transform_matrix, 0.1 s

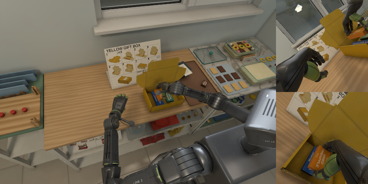R 510 69 102, 1 0 -100, 100 0 1, 80, tips 15 1 124, 21 96 125, 4 97 125, -12 96 122, -27 93 108. L 501 323 117, 49 -30 -82, -70 42 -58, 25, tips 15 -27 125, 22 -67 125, 4 -67 126, -13 -67 121, -27 -70 109. Base. Camera -2 466 980, 53 -24 -82, -31 -95 7
right matrix: -0.004 1.000 0.005 0.510 1.000 0.004 -0.002 0.069 -0.002 0.005 -1.000 0.102; gripper: 0.080; thumb: 0.015 0.001 0.124; index: 0.021 0.096 0.125; middle: 0.004 0.097 0.125; ring: -0.012 0.096 0.122; little: -0.027 0.093 0.108
left matrix: -0.517 -0.701 0.492 0.501 -0.856 0.420 -0.301 0.323 0.004 -0.576 -0.817 0.117; gripper: 0.025; thumb: 0.015 -0.027 0.125; index: 0.022 -0.067 0.125; middle: 0.004 -0.067 0.126; ring: -0.013 -0.067 0.121; little: -0.027 -0.070 0.109
base: 0.000 0.000 0.000

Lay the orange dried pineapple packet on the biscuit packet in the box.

right matrix: -0.004 1.000 0.005 0.510 1.000 0.004 -0.002 0.068 -0.002 0.005 -1.000 0.071; gripper: 0.065; thumb: 0.016 0.015 0.125; index: 0.020 0.089 0.126; middle: 0.004 0.094 0.125; ring: -0.012 0.094 0.122
left matrix: -0.516 -0.701 0.492 0.501 -0.856 0.420 -0.300 0.323 0.004 -0.576 -0.817 0.117
